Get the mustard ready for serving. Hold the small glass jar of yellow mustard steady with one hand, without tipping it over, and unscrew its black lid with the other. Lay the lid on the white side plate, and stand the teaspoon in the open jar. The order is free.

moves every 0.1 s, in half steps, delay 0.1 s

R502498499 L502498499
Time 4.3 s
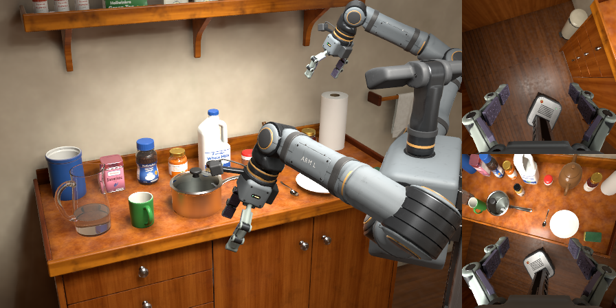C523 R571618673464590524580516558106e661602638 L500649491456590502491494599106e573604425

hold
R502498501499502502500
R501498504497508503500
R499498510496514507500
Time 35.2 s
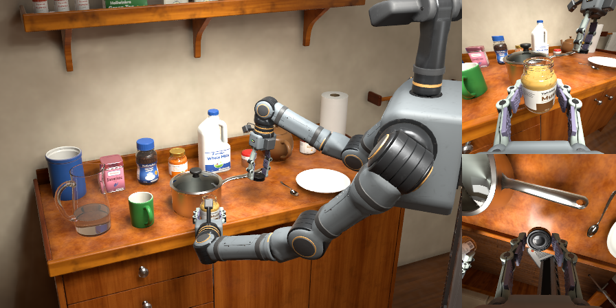C523 R526700666489599497581511557049e603665631 L483707612497509600600500503058e548667517

R610526574500510494500
R609520575500510492500
R612520574502512492500
R610520572502514492500
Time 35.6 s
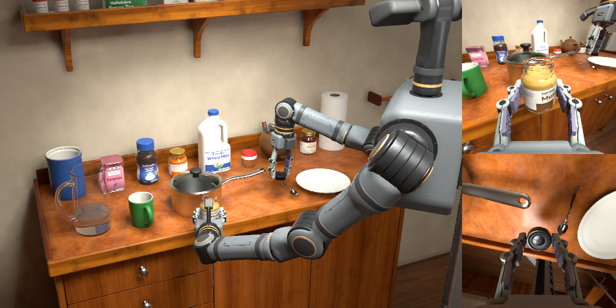C523 R545704679493600497585507552049e620660642 L483707612497509600600500503058e548667517

R613524570502516494500
R612528568502516494500
R615532565502516494500
R614534560502518494500
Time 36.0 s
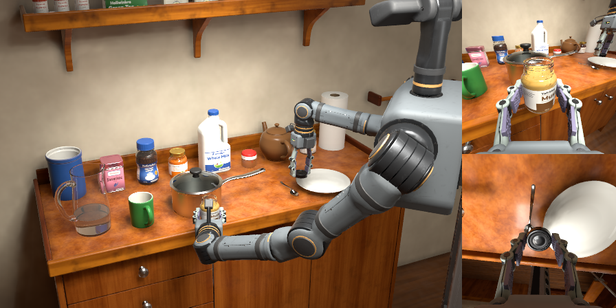C523 R565710692497600498590504543049e636651649 L483707612497509600600500503058e548667517

R609534557504518495500
R589540545503516497500
R566546532503510497500
R539548516
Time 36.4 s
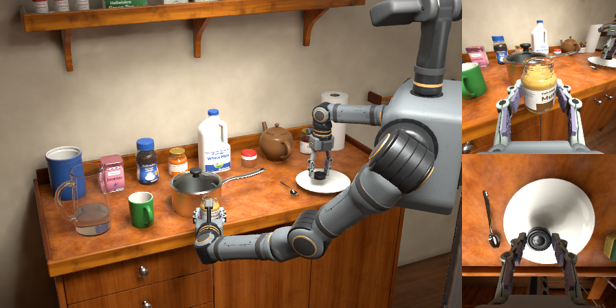C523 R581717701499600500594501534049e644643651 L483707612497509600600500503058e548667517

R518542503
R505528497
R501514496
R501504496
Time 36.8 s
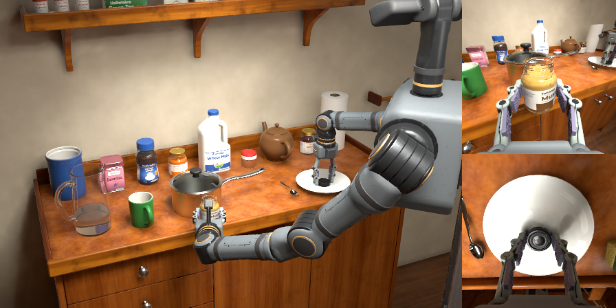C523 R584723702500600500594500534049e643647649 L483707612497509600600500503058e547667517

R501504496500502500500
hold
hold
R501504496502500501517
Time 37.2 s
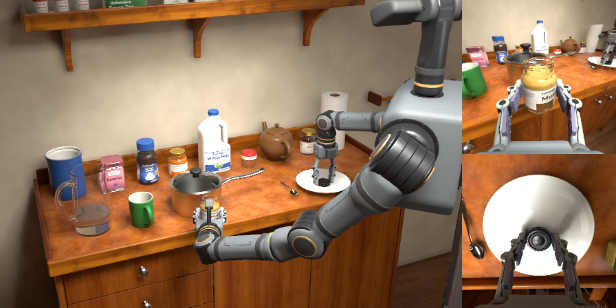C523 R584724702499600500594501533049e643647649 L483707612497509600600500503058e547667517

hold
hold
hold
hold
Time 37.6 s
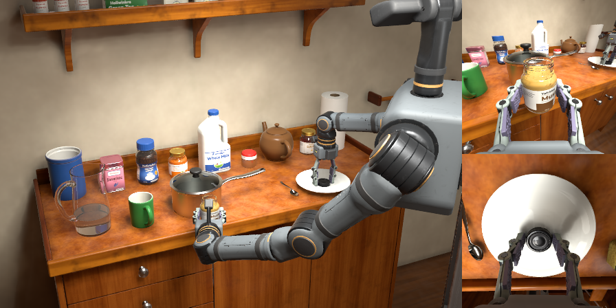C523 R583725702499600500594501533065e643648649 L483707612497509600600500504058e547667517

R503494497500500500500
R503492497
R503482497
R498472493500500500506
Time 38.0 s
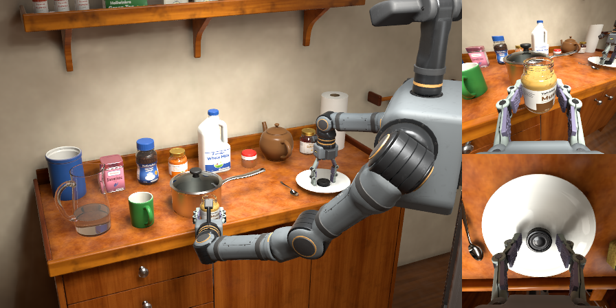C523 R583723702499600500594501533066e643647649 L483707612497509600600500503058e548667517

R482456482498502499500
R462448466496506501500
R435448446491510502500
R412456429489514503500
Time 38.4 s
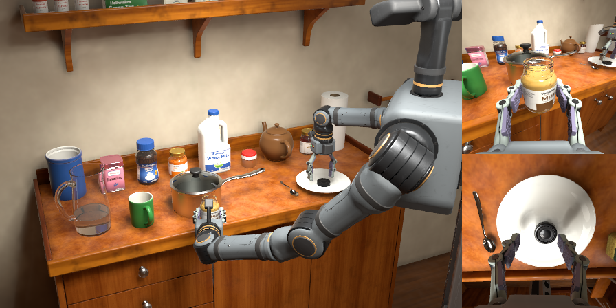C523 R578716698499600498595501530072e643645650 L483707612497509600600500503058e548667517

R396466420487520502500
R390472420489526503500
R390480420489532503500
R390488418489536503500
